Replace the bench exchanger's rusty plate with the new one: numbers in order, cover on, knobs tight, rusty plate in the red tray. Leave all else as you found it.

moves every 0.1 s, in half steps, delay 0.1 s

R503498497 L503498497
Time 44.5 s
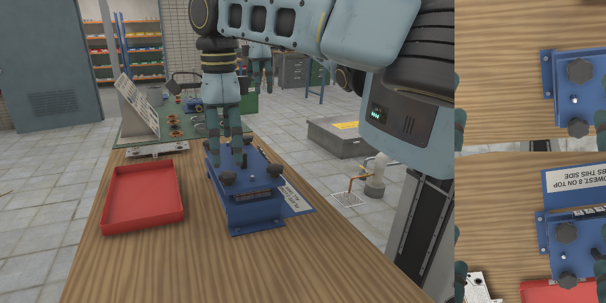C524 R524541464500600500513500401112t519434631i519566631m481566631r481434631e576511514 L495549365500600500487500599112t519566631i519434631m481434631r481566631e550507313

E510502
E534506
E561511
L502500498 E577514
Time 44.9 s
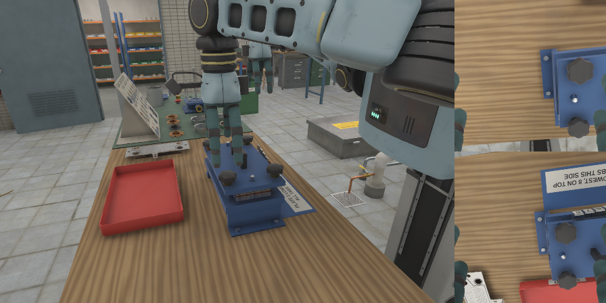C524 R524541464500600500513500401112t519434631i519566631m481566631r481434631e576511514 L495549365500600500487500599112t519566631i519434631m481434631r481566631e550507313

E571513
E547509
hold
hold
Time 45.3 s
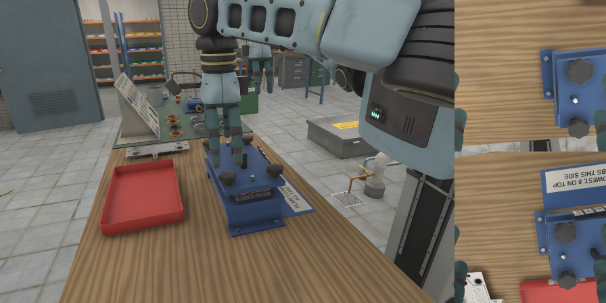C524 R524541464500600500513500401112t519434631i519566631m481566631r481434631e576511514 L495549365500600500487500599112t519566631i519434631m481434631r481566631e550507313

hold
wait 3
R502498498 L504498499
R502488498e498488500 L504488499e500490502
R502470498e498470500 L502470498e500472502
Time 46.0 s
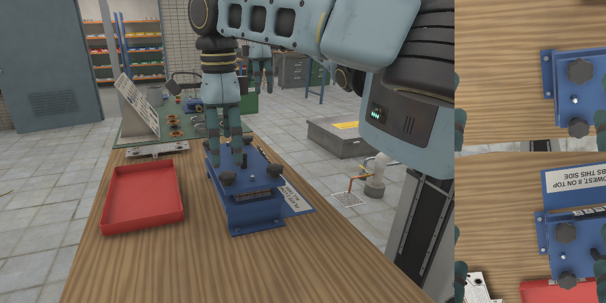C524 R524541464500600500513500401112t519434631i519566631m481566631r481434631e576511514 L495549365500600500487500599112t519566631i519434631m481434631r481566631e550507313

R502452498e498452498 L502452498e500456502
R504438499e498442498 L502438498e499446504
R504434499e498438498 L504436499e499444504
R502440498e498440498 L504440499e500444502
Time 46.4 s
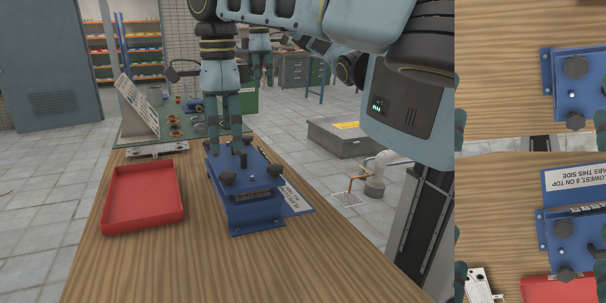C524 R524534464500600500513500401112t519434631i519566631m481566631r481434631e576505514 L495543365500600500487500599112t519566631i519434631m481434631r481566631e550501313

R502454498e500448500 L502456498e498450500
L502474498
hold
hold
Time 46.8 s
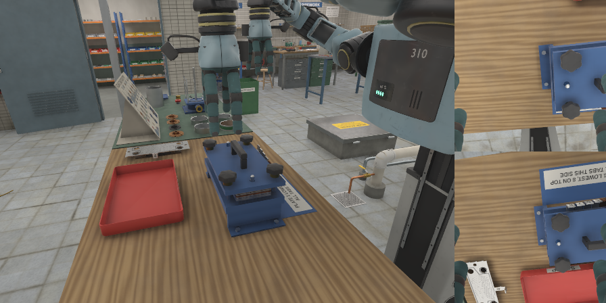C524 R524526464500600500513500401112t519434631i519566631m481566631r481434631e576497514 L495535365500600500487500599112t519566631i519434631m481434631r481566631e550493313

hold
hold
B501496502
B502486505
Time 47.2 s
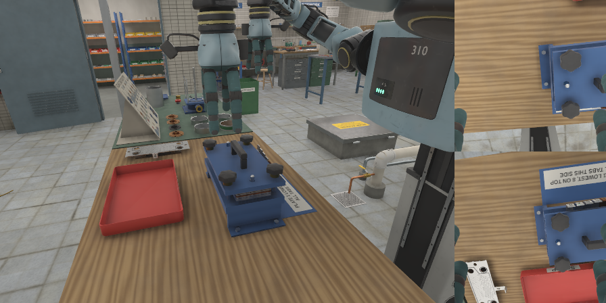C524 R524526464500600500513500401112t519434631i519566631m481566631r481434631e576496514 L495535365500600500487500599112t519566631i519434631m481434631r481566631e550492313

B504474509
B506463514
B508455517
B509449519
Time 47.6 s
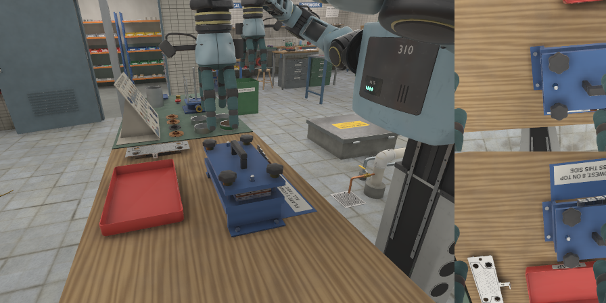C524 R518526472500600500516500401112t519434631i519566631m481566631r481434631e570496523 L493534372500600500484500599112t519566631i519434631m481434631r481566631e549492321

B510446520
B509447520
B508452518
B507459515
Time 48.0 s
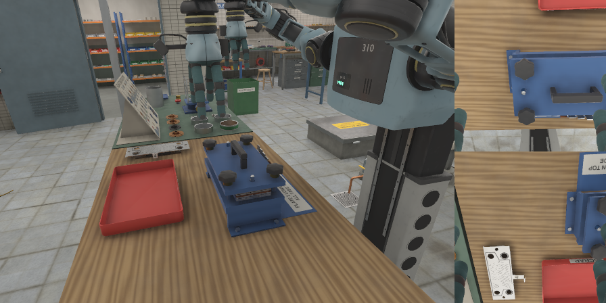C524 R506526489500600500522500402112t519434631i519566631m481566631r481434631e555496541 L486535388500600500478500598112t519566631i519434631m481434631r481566631e547492339

B506468512
B504479508
B501490504
hold
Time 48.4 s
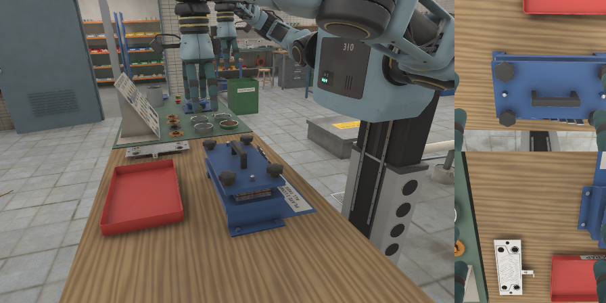C524 R499526498500600500525500403112t519434631i519566631m481566631r481434631e545496553 L483534396500600500475500597112t519566631i519434631m481434631r481566631e545492350

hold
hold
hold
hold
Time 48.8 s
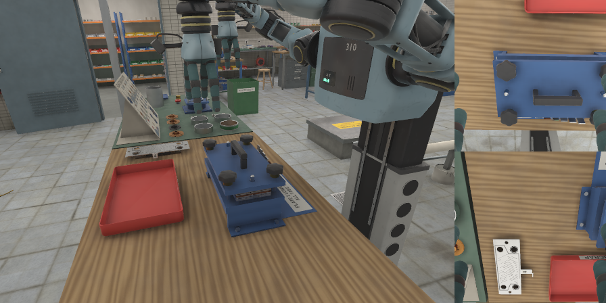C524 R500526497500600500525500403112t519434631i519566631m481566631r481434631e545496553 L484534395500600500475500597112t519566631i519434631m481434631r481566631e545492350

hold
hold
hold
hold
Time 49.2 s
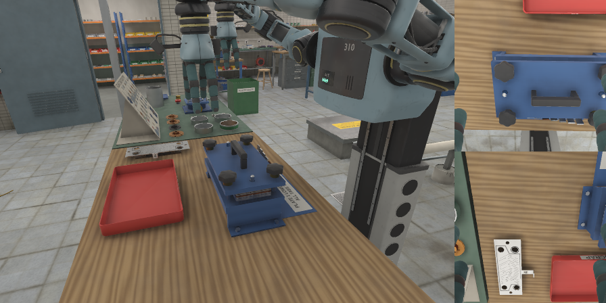C524 R499526497500600500525500403112t519434631i519566631m481566631r481434631e545496553 L483534396500600500475500597112t519566631i519434631m481434631r481566631e544492351

hold
hold
R506510483t500504500i500496500m500496500r500504500 L505506497500516500500t500495500i500505500m500505500r500495500
R514524460t500512500i500488500m500488500r500512500e484498492 L510512494500534500500t500488500i500512500m500512500r500488500
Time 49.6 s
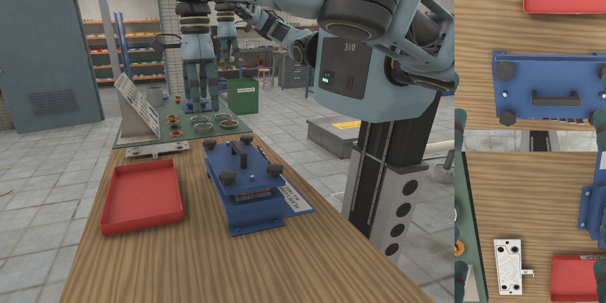C524 R499526497500600500525500403112t519434631i519566631m481566631r481434631e545496553 L483534396500600500475500597112t519566631i519434631m481434631r481566631e544492351

R521544427e468494481 L518522488500564500500t500488500i500512500m500512500r500488500
R528562400t500511500i500489500m500489500r500511500e452488469 L522532485500590500500t500489500i500511500m500511500r500489500
R533576381t500511499i500490499m500490499r500510499 L525540482500610500500t500489500i500511500m500511500r500489500
R538586369t500511500i500489500m500489500r500511500 L525546482500620500500t500489500i500511500m500511500r500489500
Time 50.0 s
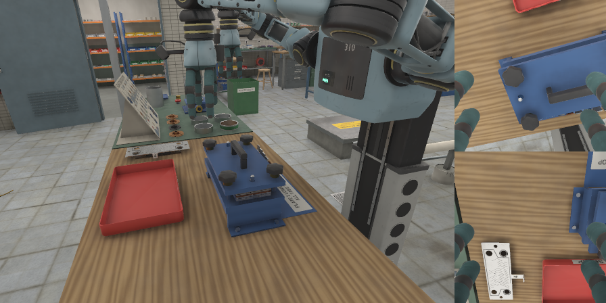C524 R502534486500600501525501403089t519448631i519553631m481553631r481447631e541495551 L486538394500600500511500599089t519552631i519447631m481447631r481553631e545494348

R540590364t500511500i500489500m500489500r500511500 L527546482502626501500t500489500i500511500m500511500r500489500
R542590364t500512500i500488500m500488500r500512500 L529548483502628501500t500489500i500511500m500511500r500489500
R541588366t500512500i500489500m500489500r500511500 L529546483501628498500t500489500i500511500m500511500r500489500
R540584372t500510500i500489500m500489500r500511500e430460380 L528546480500628500500t500490500i500511500m500511500r500489500
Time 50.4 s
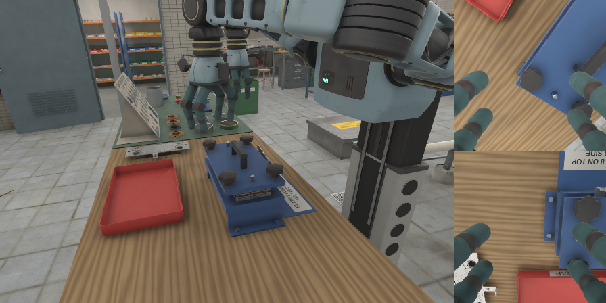C524 R507548465500600502525501403062t519462631i519540631m481540631r481460631e529488539 L489546391500600500573500569063t519538631i519459631m481459631r481541631e547499342

R534570393t500505500i500495500m500495500r500505500e446464389 L527546482500628500500t500495500i500505500m500505500r500495500
R527552418t500503500i500495500m500495500r500505500e464474410 L527546482500628500500t500497500i500505500m500505500r500495500
R517532451t500504499i500495499m500495499r500505499 L529546485500624500500t500496499i500505499m500505499r500495499
Rt500510498i500485497m500485497r500515497 L526544486500618500500t500490498i500514497m500514497r500486497
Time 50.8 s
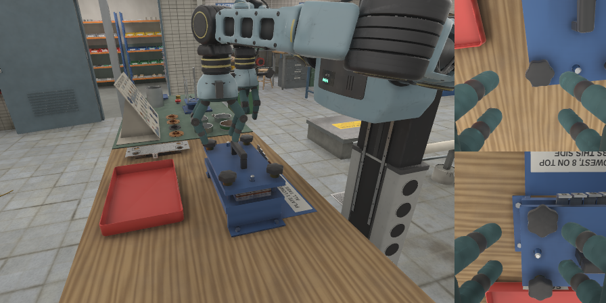C524 R512559448500600501525501403047t519469631i519533631m481533631r481467631e520481522 L493554388499600500600501504048t519531631i519467632m481467632r481533631e549504337

Rt500503499i500495499m500495499r500505499 L521534489500598500500t500497499i500505499m500505499r500495499e510518484
Rt500497501i500501501m500501501r500499501 L517526492501576498500t500503500i500499500m500499500r500501500e509510488
R502500501i500506501m500506501r500494501 L511514497500546500500r500505501
Rt500496501 L507508498
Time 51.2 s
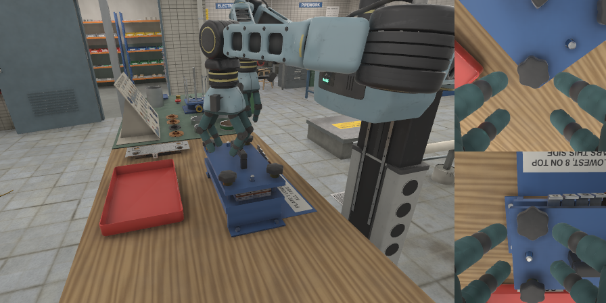C524 R513560446500600500525500403038t519472631i519527631m481527631r481473631e519481518 L497560386500600500588500453039t519528630i519473630m481473630r481527630e552508333

R502498499500498500500i500502500m500502500 L504502499498508499500
hold
hold
L502498501500500500500
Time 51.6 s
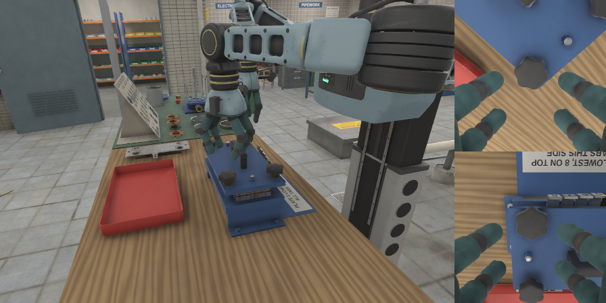C524 R513560446500600500526500403044t519470631i519530631m481530631r481470631e519481518 L497560386500600500585500448044t519530631i519471631m481471631r481529631e552508333

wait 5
R503498503 L504498501
hold
hold
hold
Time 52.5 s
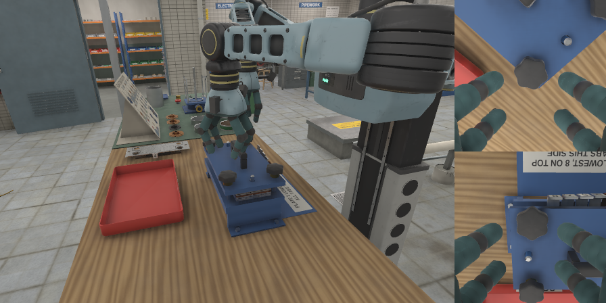C524 R513560446500600500526500403044t519470631i519530631m481530631r481470631e519481518 L497560386500600500585500448044t519530631i519471631m481471631r481529631e552508333

hold
R502516499 L502516499500504500500
R503536497 L502536499500508500500
R503562497 L502562499500512500500
R503576495499502502500 L501578498500512500500
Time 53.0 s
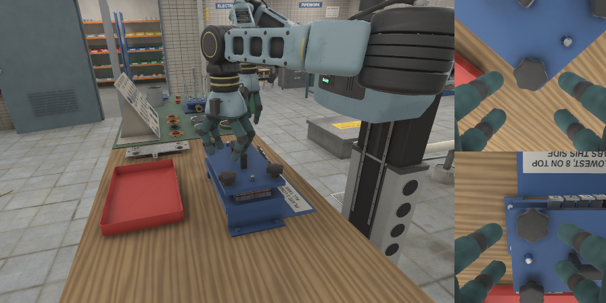C524 R513562446500600500526500403044t519470631i519530631m481530631r481470631e518482518 L497562386500600500584500446044t519530631i519471631m481471631r481529631e552509333

R503576497 L502576499500510500500
R504562499t500506500i500494500m500494500r500506500 L502564499t500495500i500505500m500505500r500494500
R504540501t500512500i500488500m500488500r500512500 L504538499t500489500i500511500m500511500r500488500
Rt500512500i500488500m500488500 L504518501t500489500i500511500m500511500
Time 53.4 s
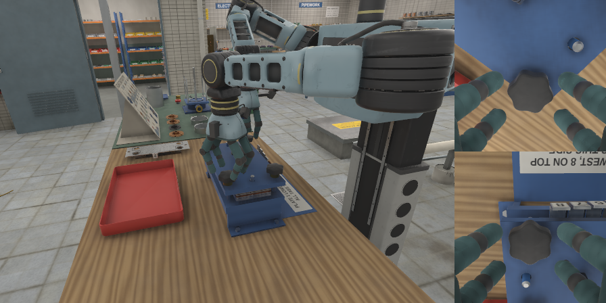C524 R513574445500600500525500403042t519471631i519529631m481529631r481470631e514485514 L497574386500600500581500441042t519530631i519471631m481471631r481529631e552514333

Rt500502500i500498500m500498500r500502500 Lt500495500i500505500m500505500r500496500
Rt500506498i500490497m500490497r500510497 Lt500496498i500508497m500509497r500491497
Rt500514494i500479491m500477491r500523491 L502502501t500488495i500521491m500522491r500477490
Rt500520491i500471485m500469485r500531485 Lt500479490i500533482m500534482r500465481
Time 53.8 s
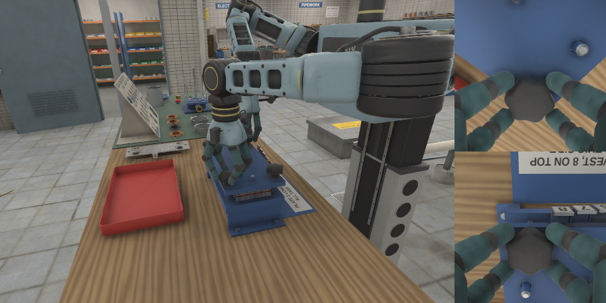C524 R513576445500600500525500403024t519480631i519520631m481521631r481478631e514486513 L497576386500600500581500441024t519520630i519480631m481479631r481522631e552515333

Rt500515493i500477489m500474488r500526488 Lt500480491i500532482m500535481r500464480
R502498501500496500500t500514494 L504498501500498500500i500531483
R502498501500484500500 L504498501500484500500
R502498501500464500500 L504498501500464500500
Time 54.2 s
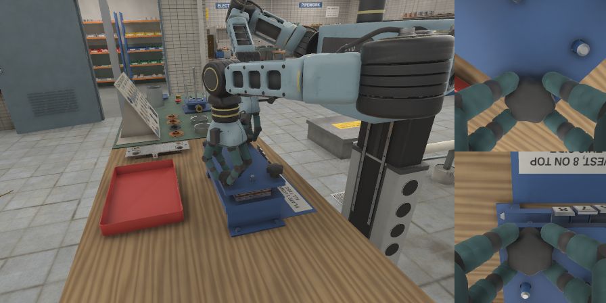C524 R513577445500600500526500404017t519483629i519516630m481519630r481480630e514486513 L497577386500600500581500441018t519517629i519483629m481481630r481519630e552515332

R502498501500426500500t499514494i500476488m500474487r500527487 L502498501500424500500r500466481
R504498501500388500500t499517493i500472486m500471485r500530485e495512505 L502498501500388500500
R503498503500362500500t498519491i500469482m500469482r500534481 L502498501500362500500
R504498501500350500500t498520490i500468481m500467481r500535480 L504498501500350500500
